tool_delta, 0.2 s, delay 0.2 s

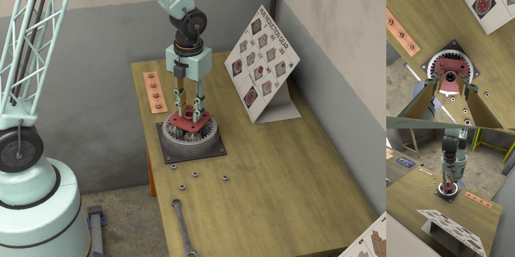R -23 1014 1270, 0 100 0, 83 0 -55, 43. Camera 1938, -1 65 76, 100 1 0

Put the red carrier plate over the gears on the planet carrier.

R500500506500500500494
